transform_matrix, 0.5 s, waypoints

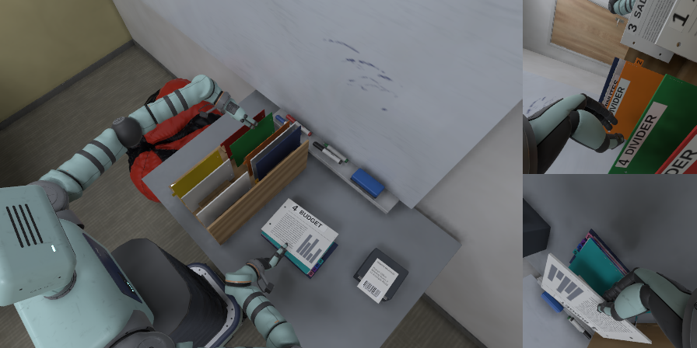R 480 -197 842, 99 5 12, 12 -2 -99, 0, tips 14 32 105, 18 42 105, 7 43 104. L 684 173 956, 40 -32 -86, 0 94 -35, 15, tips 13 -25 104, 18 -53 105, 4 -53 105. Base. Camera 308 -381 1872, 26 37 -89, 73 -68 -8
right matrix: 0.052 0.118 0.992 0.480 -0.998 -0.017 0.054 -0.197 0.024 -0.993 0.117 0.842; gripper: 0.000; thumb: 0.014 0.032 0.105; index: 0.018 0.042 0.105; middle: 0.007 0.043 0.104
left matrix: -0.917 0.005 0.399 0.684 -0.135 0.938 -0.320 0.173 -0.376 -0.347 -0.859 0.956; gripper: 0.015; thumb: 0.013 -0.025 0.104; index: 0.018 -0.053 0.105; middle: 0.004 -0.053 0.105
base: 0.000 0.000 0.000

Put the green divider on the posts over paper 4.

right matrix: -0.018 0.100 0.995 0.478 -1.000 -0.025 -0.015 -0.194 0.023 -0.995 0.101 0.832; thumb: 0.021 0.063 0.086; index: 0.015 0.021 0.094; middle: 0.004 0.039 0.102
left matrix: -0.917 0.004 0.399 0.685 -0.135 0.938 -0.319 0.169 -0.376 -0.346 -0.860 0.929
base: 0.000 0.000 -0.001
